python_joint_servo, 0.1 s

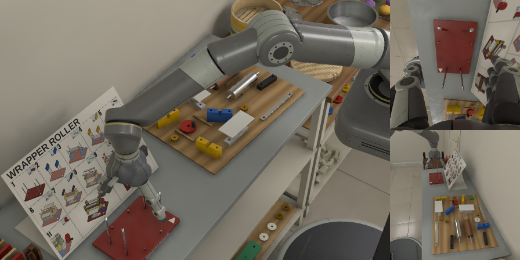R joints -45 63 -2 60 -17 68 33, 573 499 149, 0 0 -100, 99 -14 0, 152, tips 0 -92 176, 30 90 178, 0 90 178, -30 90 178. Torso joints 912. Base. Camera -48 1265 1397, 34 -61 -71, -88 -47 -2
arm.servo_j([-0.788, 1.091, -0.034, 1.039, -0.288, 1.188, 0.570])
arm.gripper.move(0.152)
arm.move_thumb(0.000, -0.092, 0.176)
arm.move_index(0.030, 0.090, 0.178)
arm.move_middle(0.000, 0.090, 0.178)
arm.move_ring(-0.030, 0.090, 0.178)
torso.move(0.912)
base.move(0.000, 0.000, 0.000)

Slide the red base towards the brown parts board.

arm.servo_j([-0.788, 1.103, -0.033, 1.039, -0.284, 1.174, 0.574])
